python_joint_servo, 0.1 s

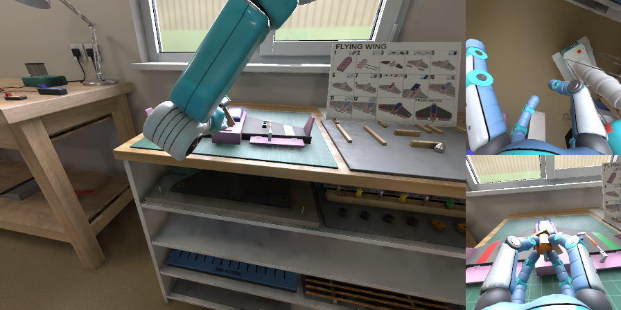R joints 93 29 -125 92 -143 106 107, 572 -304 105, 66 -74 -10, -54 -38 -75, 23, tips 0 -18 124, 20 0 124, 0 18 124, -17 0 122. L joints 116 72 -108 119 -69 70 -16, 397 253 196, 0 0 -100, 24 -97 0, 26, tips 0 20 123, 96 0 108, 0 -19 123, -93 0 111. Torso joints 412. Base. Head -36 28. Camera 151 -53 233, 72 -52 -46, -58 -81 0
right.servo_j([1.624, 0.508, -2.177, 1.598, -2.501, 1.847, 1.863])
right.gripper.move(0.023)
right.move_thumb(0.000, -0.018, 0.124)
right.move_index(0.020, 0.000, 0.124)
right.move_middle(0.000, 0.018, 0.124)
right.move_ring(-0.017, 0.000, 0.122)
left.servo_j([2.019, 1.259, -1.877, 2.080, -1.200, 1.227, -0.273])
left.gripper.move(0.026)
left.move_thumb(0.000, 0.020, 0.123)
left.move_index(0.096, 0.000, 0.108)
left.move_middle(0.000, -0.019, 0.123)
left.move_ring(-0.093, 0.000, 0.111)
torso.move(0.412)
base.move(0.000, 0.000, 0.000)
head.move(-0.621, 0.481)

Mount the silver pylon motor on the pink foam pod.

right.servo_j([1.626, 0.517, -2.174, 1.607, -2.500, 1.842, 1.863])
right.gripper.move(0.008)
right.move_thumb(0.001, -0.008, 0.120)
right.move_index(0.005, -0.004, 0.117)
right.move_middle(0.004, 0.011, 0.121)
right.move_ring(-0.015, -0.004, 0.121)
left.move_middle(0.000, -0.020, 0.123)
left.move_ring(-0.096, 0.000, 0.108)
head.move(-0.619, 0.481)
